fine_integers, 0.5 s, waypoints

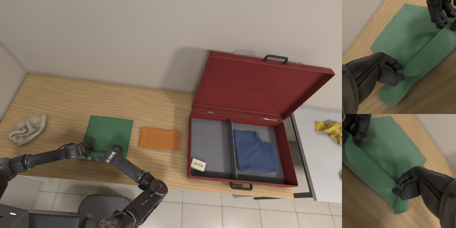R 435 -99 819, -25 -3 -97, 96 9 -25, 4, tips 17 33 103, 18 51 105, 4 49 105, -10 45 103, -23 46 92. L 435 62 818, -25 2 -97, -96 10 25, 3, tips 14 -33 104, 21 -49 105, 3 -49 105, -11 -44 103, -23 -45 92. Base. Camera 180 -328 1965, 45 -7 -89, 7 -99 12
43507,-9919,81874,-19976,-21843,2821,378,1674,3325,10331,1816,5068,10508,372,4859,10480,-1009,4474,10261,-2286,4618,9209,43539,6212,81826,19819,-21901,-2775,302,1433,-3319,10357,2121,-4904,10517,288,-4858,10480,-1065,-4395,10255,-2333,-4503,9208,0,0,0

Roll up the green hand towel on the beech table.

44959,-9920,81687,-20615,-22568,1347,2548,1154,1882,10445,1755,5755,10513,366,5760,10551,-1041,5795,10255,-2331,5783,9209,45009,6235,81625,20536,-22697,-1345,2563,1228,-1877,10482,1743,-5882,10542,344,-5852,10522,-1072,-5717,10236,-2328,-5832,9204,-7,-1,0
